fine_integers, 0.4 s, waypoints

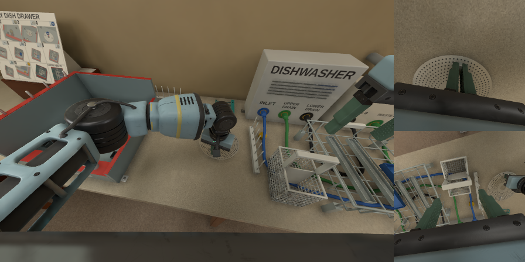R 366 -305 310, 1 1 -100, 17 99 1, 74. L 492 -73 17, 1 1 -100, 41 91 1, 5. Base. Camera 201 0 499, 65 0 -76, 0 -100 0
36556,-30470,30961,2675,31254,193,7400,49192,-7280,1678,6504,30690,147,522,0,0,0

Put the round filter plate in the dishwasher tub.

36551,-30473,30963,2676,31252,193,7400,50039,-4842,6284,5007,30993,184,0,-18,17,-2
